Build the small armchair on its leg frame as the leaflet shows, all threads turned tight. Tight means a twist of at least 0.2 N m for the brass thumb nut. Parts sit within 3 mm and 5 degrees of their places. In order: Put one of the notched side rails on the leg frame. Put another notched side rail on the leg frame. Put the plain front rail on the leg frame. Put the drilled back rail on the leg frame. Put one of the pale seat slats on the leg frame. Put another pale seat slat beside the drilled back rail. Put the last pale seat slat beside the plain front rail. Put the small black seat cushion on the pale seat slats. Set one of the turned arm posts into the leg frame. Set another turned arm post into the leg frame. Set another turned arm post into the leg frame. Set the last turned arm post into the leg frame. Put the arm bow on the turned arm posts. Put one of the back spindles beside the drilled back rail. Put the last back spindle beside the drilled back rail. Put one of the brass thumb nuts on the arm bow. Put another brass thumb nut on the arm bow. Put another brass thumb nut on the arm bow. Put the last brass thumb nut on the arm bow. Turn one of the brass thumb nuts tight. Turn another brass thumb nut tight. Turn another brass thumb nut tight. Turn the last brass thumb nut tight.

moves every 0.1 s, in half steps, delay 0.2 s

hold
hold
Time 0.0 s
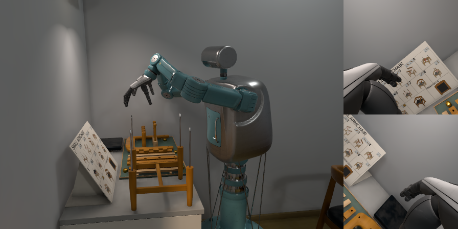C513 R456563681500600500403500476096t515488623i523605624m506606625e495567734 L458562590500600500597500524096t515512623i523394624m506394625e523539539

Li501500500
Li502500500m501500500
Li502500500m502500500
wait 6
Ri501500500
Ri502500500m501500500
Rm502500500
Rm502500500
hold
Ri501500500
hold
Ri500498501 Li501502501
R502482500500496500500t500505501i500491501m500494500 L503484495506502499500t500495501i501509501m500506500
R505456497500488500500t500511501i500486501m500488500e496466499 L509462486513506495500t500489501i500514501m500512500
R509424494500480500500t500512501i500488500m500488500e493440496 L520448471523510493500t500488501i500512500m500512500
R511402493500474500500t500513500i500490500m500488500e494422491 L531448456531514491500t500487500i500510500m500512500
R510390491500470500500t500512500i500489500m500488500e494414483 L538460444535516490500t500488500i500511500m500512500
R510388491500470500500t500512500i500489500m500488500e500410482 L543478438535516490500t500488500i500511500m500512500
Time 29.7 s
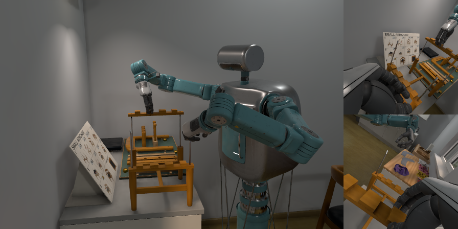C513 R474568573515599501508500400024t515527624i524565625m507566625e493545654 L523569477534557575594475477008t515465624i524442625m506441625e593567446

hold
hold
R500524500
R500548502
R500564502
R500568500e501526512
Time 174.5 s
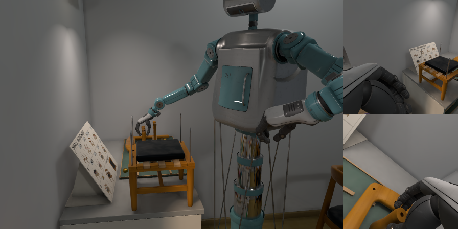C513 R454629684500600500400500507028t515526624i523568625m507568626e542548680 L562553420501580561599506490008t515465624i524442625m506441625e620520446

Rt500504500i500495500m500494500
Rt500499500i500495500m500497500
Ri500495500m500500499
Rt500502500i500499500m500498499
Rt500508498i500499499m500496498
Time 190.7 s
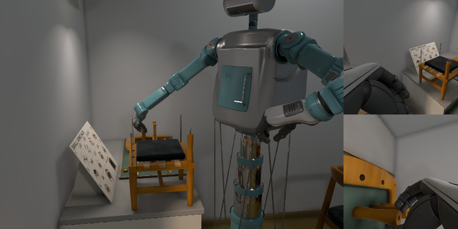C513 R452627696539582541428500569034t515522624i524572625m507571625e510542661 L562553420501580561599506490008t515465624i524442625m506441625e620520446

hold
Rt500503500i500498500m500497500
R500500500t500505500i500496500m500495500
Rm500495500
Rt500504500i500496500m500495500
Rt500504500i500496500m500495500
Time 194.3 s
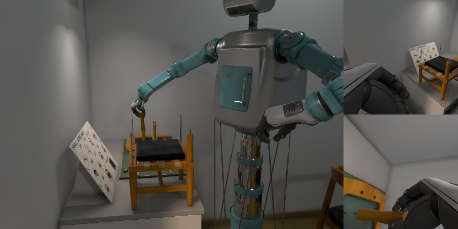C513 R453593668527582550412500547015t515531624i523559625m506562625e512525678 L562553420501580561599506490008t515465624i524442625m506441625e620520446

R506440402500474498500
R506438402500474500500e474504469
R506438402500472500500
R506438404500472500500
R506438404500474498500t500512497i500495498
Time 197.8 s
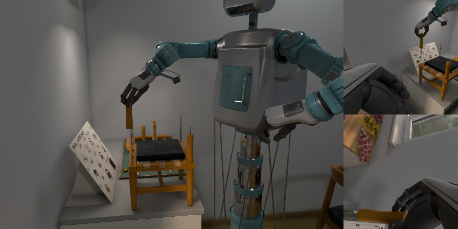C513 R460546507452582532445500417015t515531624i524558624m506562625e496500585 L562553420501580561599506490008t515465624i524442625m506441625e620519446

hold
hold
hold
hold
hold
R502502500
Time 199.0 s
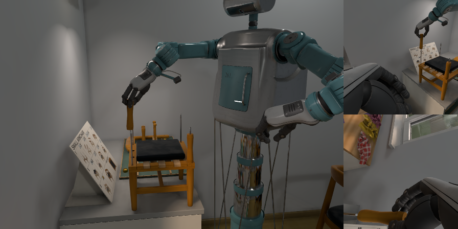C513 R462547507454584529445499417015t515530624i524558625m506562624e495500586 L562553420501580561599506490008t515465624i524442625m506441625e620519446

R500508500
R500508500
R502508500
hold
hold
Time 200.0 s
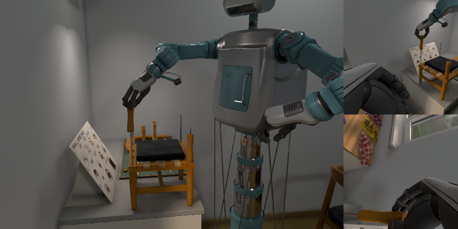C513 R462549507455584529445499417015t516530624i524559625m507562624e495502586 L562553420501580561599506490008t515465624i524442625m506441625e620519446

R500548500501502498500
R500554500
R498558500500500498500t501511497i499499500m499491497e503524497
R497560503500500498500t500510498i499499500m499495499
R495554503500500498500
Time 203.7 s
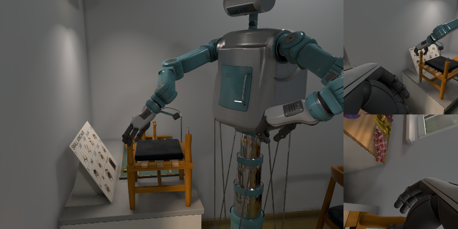C513 R461582507458586529444501417033t515523624i524570625m506570625e501521584 L562553420501580561599506490008t515465624i524442625m506441625e620519446

R494404518500504500500t500499500i500501500m500501500
R486412544500508498500
R478434573498512499500e458462565
R473462595498516499500
R471486605498520499500
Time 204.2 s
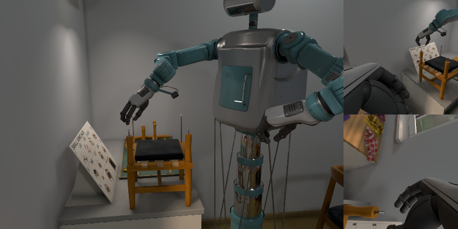C513 R460561513460587530441500419034t515522624i524572625m506571625e495512590 L562553419501580561599507490008t515465624i524442625m506441625e620519446

R470498608497520497500
R470502608497520497500
R470502608498520499500e486496588
R468500608498520499500e491490591
R468498608497518497500
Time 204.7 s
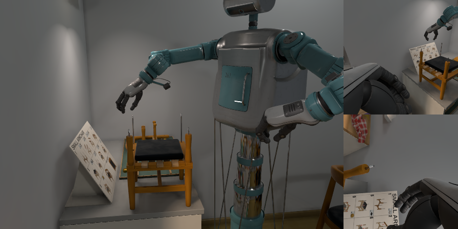C513 R452558541466588533428499430035t515522624i524572625m506571625e486510613 L562553420501580561599507490008t515465624i524442625m506441625e620520446

R470502608497518497500
R470506608498520499500
R470510606498522499500
R471520603497522497500e518502576
R471532601497520497500e521504573
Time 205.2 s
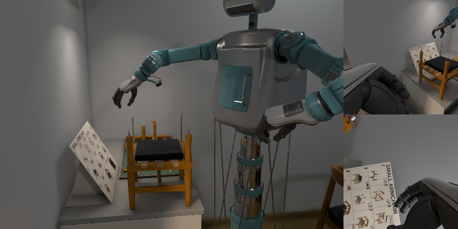C513 R444559570474590535417498444035t515522624i524572625m506571625e486509637 L562553420501580561599507490008t515465624i524442625m506441625e620520446

R472544599498520499500e521504561
R473556595498522499500
R475564586496522499500
R478574579495520497500
R480582573497518497500
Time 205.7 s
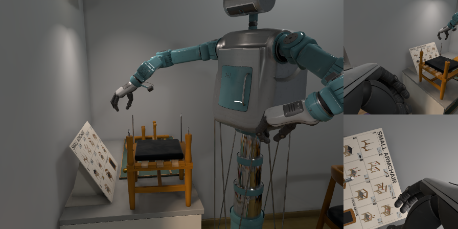C513 R437569595483591537408498461035t515522624i524572625m506571625e491510654 L562553420501580561599506490008t515465624i524442625m506441625e620520446

R481586566498518499500
R482590564496520499500
R482592562496520499500
R482592562498518499500e504528493
R483588559498518499500
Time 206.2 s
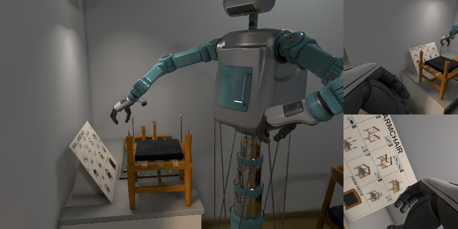C513 R432592614491593536403499478035t515522624i524572625m506571625e495517660 L562553420501580561599506490008t515465624i524442625m506441625e620520446

R485572549498516499500
R488556538498512500500
R494530520
hold
R500500500
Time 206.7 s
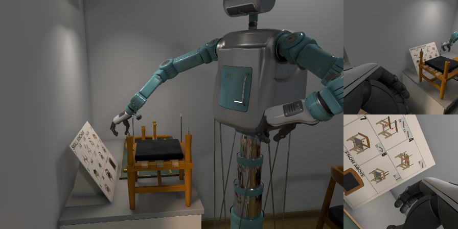C513 R429611627497594535400500491035t515522624i524572625m506571625e497525657 L562553420501580560599506490008t515465624i524442625m506441625e620520446

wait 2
R500500500 B498497498
B492489493
B485478486
B477467479
B470458473
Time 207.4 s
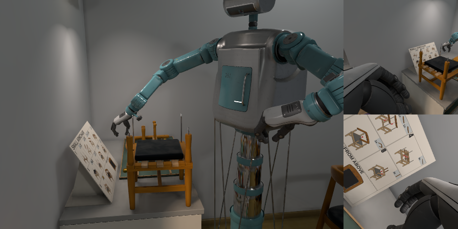C513 R429611630497594535400500492035t515522624i524572625m506571625e498526660 L561554421501579561599506489008t515465624i524442625m506441625e619520448

B466453470
B465451469
B466452469
B469456472
B474463476
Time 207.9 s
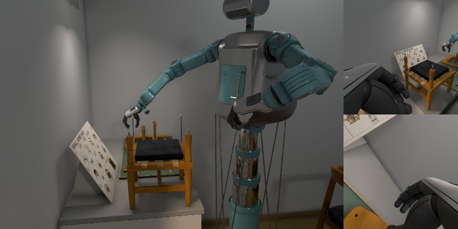C513 R440611674501594535400500502035t515522624i524572625m506571625e511526697 L550553454507580560598506479008t515465624i524442625m506441625e611520474

B481472482
R499498496500500500500 B489483489
hold
R499500494 L499504494
hold
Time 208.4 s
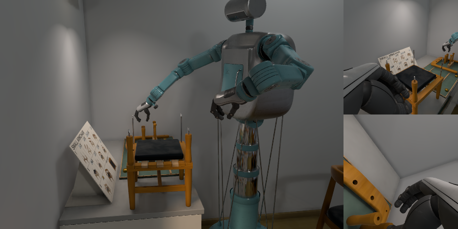C513 R452611709503594534401500510035t515522624i524572625m506571625e525526725 L544553480512580559596506471008t515465624i524442625m506441625e605520495

hold
hold
hold
hold
hold
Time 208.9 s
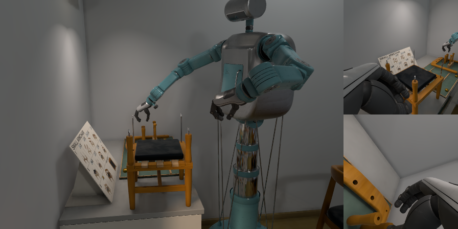C513 R452611708503594534401500510035t515522624i524572625m506571625e524526725 L544553480512580559596506472008t515465624i524442625m506441625e606520495

hold
hold
R500504502494506501500
R499510502488512503500
R499514504484516504500
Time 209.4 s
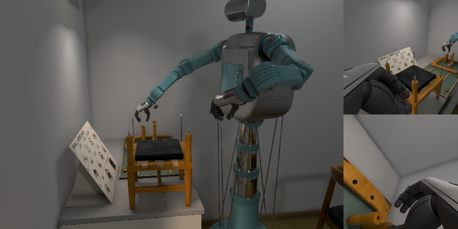C513 R452611708503594534401500510035t515522624i524572625m506571625e524526725 L544553480512580559596506472008t515465624i524442625m506441625e606520495

R499518504481520507500
R499520506477522507500
R499520506477524507500
R499518506477524506500
R499518506477522506500
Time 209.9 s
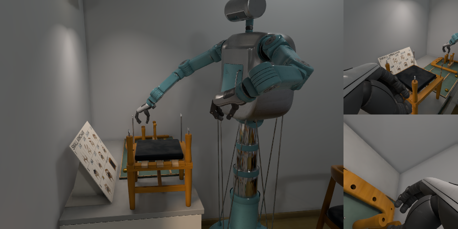C513 R451615709503598519403498525035t515522624i524572625m506571625e526528725 L543553480512580559596506472008t515465624i524442625m506441625e606520495

R499516504481518507500
R499512504487514505500
R500506500
R500502500498502500500
hold
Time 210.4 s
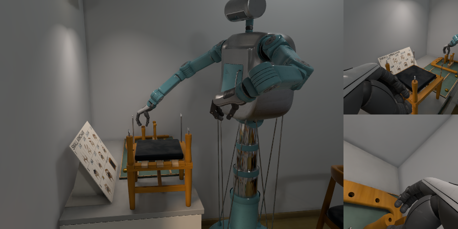C513 R451620709500600502409500542035t515522624i524572625m506571625e528531726 L543553480512580559596506472008t515465624i524442625m506441625e606520495

hold
R500518500
R501536498
R501544498
R500538498
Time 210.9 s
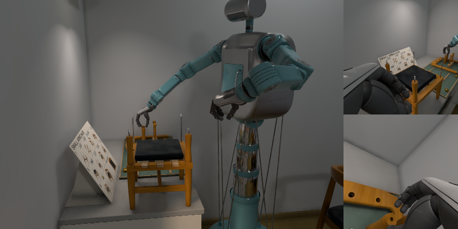C513 R451622709500600500410500544035t515522624i524572625m506571625e528531725 L544553480512580559596506472008t515465624i524442625m506441625e606520495

R500524500
hold
hold
Rt500502500i500498500m500497500
Rt500504500i500496500m500495500
Rt500504500i500496500m500495500
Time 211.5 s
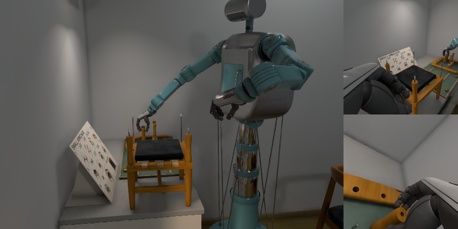C513 R451629709500600500410500543035t515522624i524572625m506571625e527536720 L544553480512580559596506472008t515465624i524442625m506441625e606520495

Rt500504500i500496500m500495500
Rt500503500i500496500m500495500
Rt500503500i500496500m500495500
Rt500503500i500496500m500495500
Rt500504500i500496500m500495500
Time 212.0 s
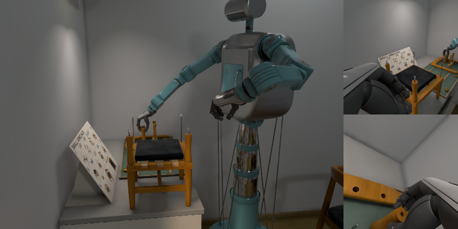C513 R451629709500600500410500543023t515527624i524566625m506564625e527536721 L544553480512580559596506472008t515465624i524442625m506441625e606520495

Rt500499500i500496500m500500499
Ri500495500m500501499
Rt500507498i499498499m500496498
Rt501515496i499497498m500492498
Rt501511498i499499499m500495499
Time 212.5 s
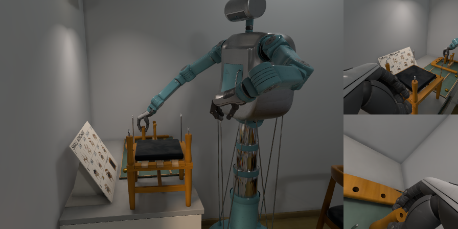C513 R451629709500600500410500543019t515527624i524560626m506561625e527536721 L544553480512580559596506472008t515465624i524442625m506441625e606520495

Rt501511497i499496499m500494498
Rt501512497i499495498m500493497
Rt501513496i499494498
hold
hold
Rm499492497
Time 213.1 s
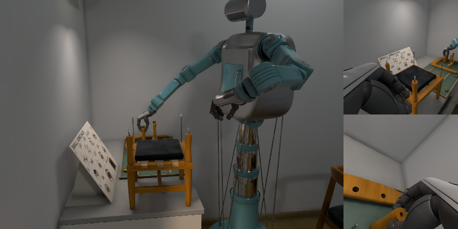C513 R451629709500600500410500543016t516530624i524561625m507560625e527536721 L543553480512580559596506472008t515465624i524442625m506441625e606520495

hold
R498500499
hold
hold
hold
R500470500
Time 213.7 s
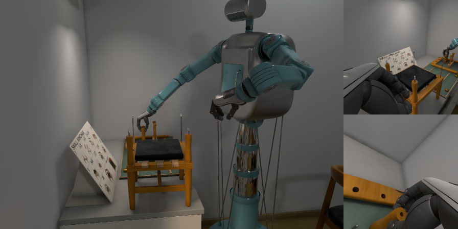C513 R451629709500600500410500543016t516530624i524561625m506560625e527536720 L544553480512580559596506472008t515465624i524442625m506441625e606520495

R501438498e500458537
R504410491t499512497
R513402476500496498500t499513496
R521408452500492498500t500515495i499493498m500491496
R532422429500488500500t500517495m500490496
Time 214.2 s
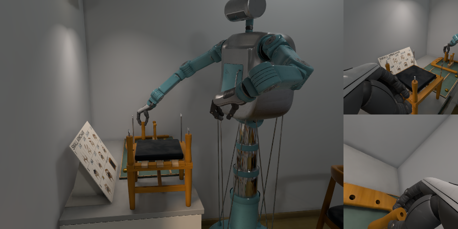C513 R452615707500600500410500543016t516530624i524561625m506560625e528529726 L544553480512580559596506472008t515465624i524442625m506441625e606520495

R536432416500486500500t500518494i499492497m499490495
R537434413500486498500
R537436413500486498500i499492498e489482496
R539436413500486500500e483484490
R539436413500486500500e482488486
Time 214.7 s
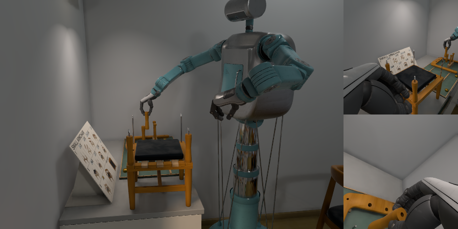C513 R460595688500600500406500533014t515531624i524560624m505559625e529522732 L544553480512580559596506472008t515465624i524442625m506441625e606520495

R539436413500486498500e479492480
R537436413500486498500e473492473
R537436413500486498500t500514496i498495498m501491496
R537434411500486500500t500511497i499496499m501492497
R539434411500486500500
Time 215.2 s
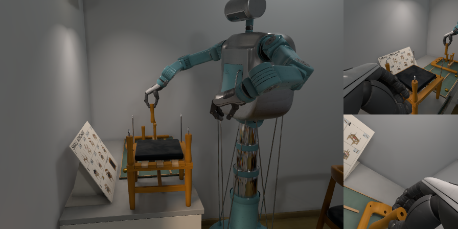C513 R470578665500600500402500521014t515531624i524560625m505560625e524519728 L544553480512580559596506472008t515465624i524442625m506441625e606520495

R539436413500486498500
R537436413500486498500e463486441
R537436413500486500500e462478435
R539436411500486500500
R540440410500486500500
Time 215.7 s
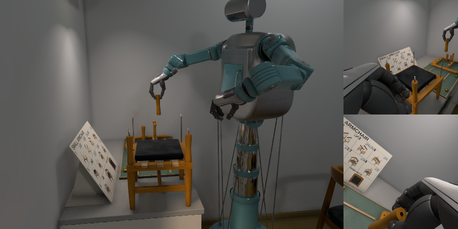C513 R481561642500600500400500508015t515530624i524560625m506560625e515517715 L543553480512580559596506472008t515465624i524442625m506441625e606520495

R540444408500486500500
R541450406500486500500e475466411
R543456402500486498500e478440409
R542464400500486498500t500513496m499491495e485434411
R544474399498486500500t500515496i498495498m499490495e496438404
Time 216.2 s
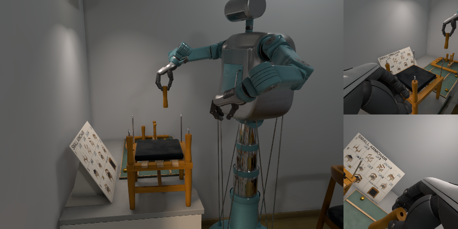C513 R491546618500600500400500495015t515530624i524560625m506560625e507511694 L543553480512580559596506471008t515465624i524442625m506441625e606520495

R545484397498486500500t500517495i498494498m499489495e504458404
R545492395500486500500t500518495m500489495e510480405
R545496395500486500500i499493498e518494403
R544500399498486500500e525498406
R535510422498488500500
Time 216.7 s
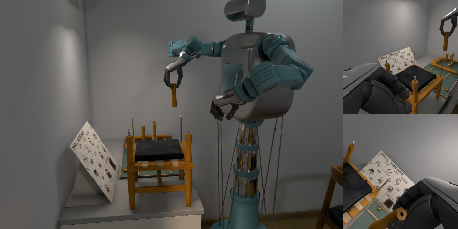C513 R503542591500600501402500483015t515531624i524560625m506560625e506498668 L544553480512580559596506471008t515465624i524442625m506441625e606520495

R525520449498492500500
R511516477
R503508493t500511497i499496499m500491496
hold
hold
